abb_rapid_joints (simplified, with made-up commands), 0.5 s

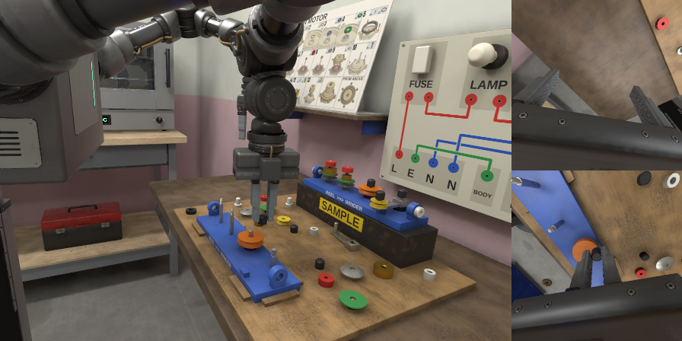R joints 110 27 -113 122 -69 8 -82, 448 -186 92, 1 1 -100, 100 -9 1, 16. L joints 124 28 -127 99 -66 27 117, 546 261 175, 0 0 -100, -64 -77 0, 110. Torso joints 718. Camera 271 -692 316, 29 92 -26, 96 -29 5
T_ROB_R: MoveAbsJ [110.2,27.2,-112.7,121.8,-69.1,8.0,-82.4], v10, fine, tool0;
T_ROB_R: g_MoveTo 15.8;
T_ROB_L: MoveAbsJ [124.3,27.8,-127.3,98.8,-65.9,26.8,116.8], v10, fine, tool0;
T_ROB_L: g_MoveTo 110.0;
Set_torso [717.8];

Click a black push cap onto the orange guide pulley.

T_ROB_R: MoveAbsJ [109.4,28.4,-112.6,126.9,-69.1,5.9,-78.8], v60, fine, tool0;
T_ROB_R: g_MoveTo 0.1;
T_ROB_L: MoveAbsJ [124.3,27.9,-127.2,99.0,-65.9,26.7,116.9], v10, fine, tool0;
